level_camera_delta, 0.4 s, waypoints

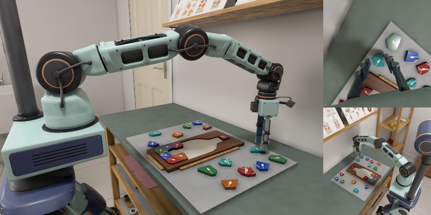R 394 367 747, 0 100 0, -15 0 -99, 52. Base. Camera 419, -1 27 96, 100 3 0

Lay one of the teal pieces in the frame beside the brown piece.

R500514500 B500500500
